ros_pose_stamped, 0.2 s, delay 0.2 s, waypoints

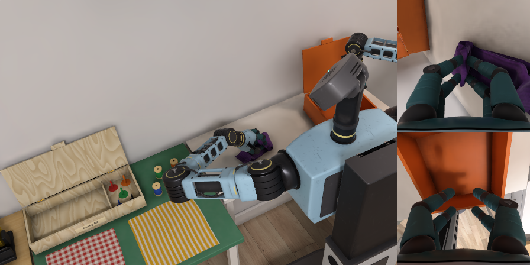R 412 -334 955, -1 1 -100, -26 -96 0, 28, tips 19 -22 131, 19 22 131, -19 22 131, -19 -22 131. L 453 41 836, 17 -74 -65, -14 63 -76, 1, tips 18 11 130, 19 -6 132, -19 -10 133, -19 9 131. Base. Camera -580 602 2042, 69 -21 -69, -40 -91 -12
right_pose: {position: {x: 0.4119, y: -0.3342, z: 0.9553}, orientation: {x: -0.991, y: 0.133, z: 0.004, w: 0.002}}
right_gripper: {position: 0.0280}
right_thumb: {thumb_x: 0.0187, thumb_y: -0.0220, thumb_z: 0.1311}
right_index: {index_x: 0.0186, index_y: 0.0222, index_z: 0.1311}
right_middle: {middle_x: -0.0186, middle_y: 0.0222, middle_z: 0.1308}
right_ring: {ring_x: -0.0186, ring_y: -0.0221, ring_z: 0.1310}
left_pose: {position: {x: 0.4534, y: 0.0407, z: 0.8362}, orientation: {x: -0.101, y: 0.903, z: -0.415, w: 0.049}}
left_gripper: {position: 0.0006}
left_thumb: {thumb_x: 0.0180, thumb_y: 0.0107, thumb_z: 0.1302}
left_index: {index_x: 0.0186, index_y: -0.0061, index_z: 0.1320}
left_middle: {middle_x: -0.0186, middle_y: -0.0096, middle_z: 0.1328}
left_ring: {ring_x: -0.0186, ring_y: 0.0085, ring_z: 0.1315}
base: {forward: 0.0000, left: 0.0000, turn_left: 0.000}

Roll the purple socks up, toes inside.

right_pose: {position: {x: 0.4114, y: -0.3348, z: 0.9551}, orientation: {x: -0.991, y: 0.136, z: 0.005, w: 0.003}}
right_gripper: {position: 0.0283}
right_thumb: {thumb_x: 0.0187, thumb_y: -0.0224, thumb_z: 0.1311}
right_index: {index_x: 0.0186, index_y: 0.0220, index_z: 0.1304}
right_middle: {middle_x: -0.0186, middle_y: 0.0223, middle_z: 0.1307}
right_ring: {ring_x: -0.0186, ring_y: -0.0225, ring_z: 0.1307}
left_pose: {position: {x: 0.4534, y: 0.0399, z: 0.8340}, orientation: {x: -0.105, y: 0.901, z: -0.418, w: 0.052}}
left_gripper: {position: 0.0000}
left_thumb: {thumb_x: 0.0190, thumb_y: -0.0197, thumb_z: 0.1103}
left_index: {index_x: 0.0186, index_y: 0.0369, index_z: 0.0922}
left_middle: {middle_x: -0.0186, middle_y: 0.0376, middle_z: 0.0917}
left_ring: {ring_x: -0.0186, ring_y: -0.0362, ring_z: 0.0929}
base: {forward: -0.0002, left: 0.0000, turn_left: 0.000}
